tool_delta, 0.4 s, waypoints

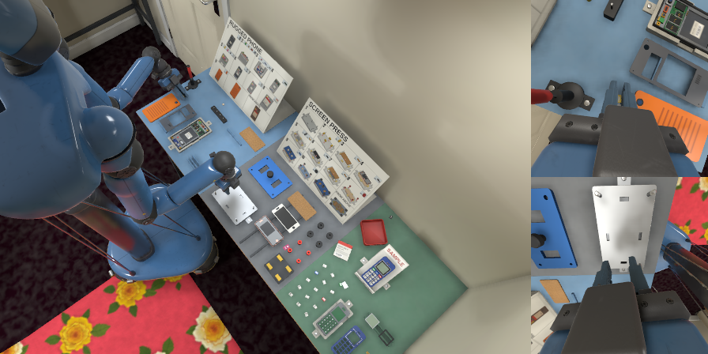R -136 1315 531, 0 100 0, -67 0 -74, 34. L -377 1389 1013, 48 80 -35, -60 1 -80, 11. Base. Camera 1407, 0 92 40, 100 0 0

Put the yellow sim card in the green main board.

R498500500500501500500 L483500492485499519500 B500500500
